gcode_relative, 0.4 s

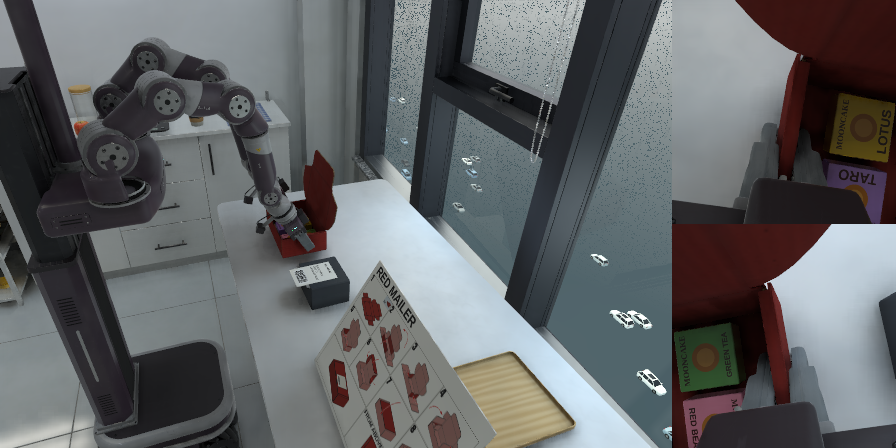R 518 -102 60, 48 0 -88, 0 -100 0, 14. L 513 108 61, 47 0 -88, 1 -100 1, 14. Base. Camera 217 -1194 838, 29 80 -53, 94 -33 1

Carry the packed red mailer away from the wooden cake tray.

T1 G91 G1 X1.7 Y-0.4 Z-1.2 A0.0 B0.0 C0.0 S10.0
T2 G91 G1 X1.7 Y-0.4 Z-1.0 A0.0 B0.0 C0.0 S9.9
M100 (base) -10.1 4.0 0.0
